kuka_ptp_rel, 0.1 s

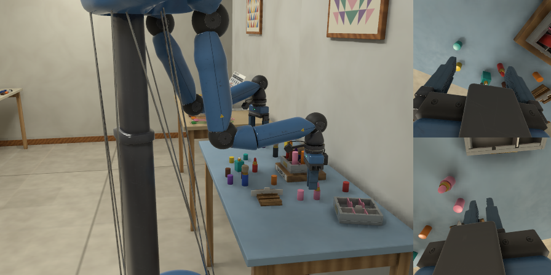R joints 20 0 101 0 -101 10, 415 -339 88, 0 -1 -100, -50 -87 1, 18. L joints -10 15 95 0 -110 10, 514 139 161, 0 0 -100, 0 -100 0, 94. Torso joints 786. Base. Camera -488 -1294 625, 44 86 -27, 89 -46 -1

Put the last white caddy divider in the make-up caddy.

R: PTP_REL {A1 -3.34, A2 -3.11, A3 3.14, A4 0.18, A5 0.09, A6 2.28}
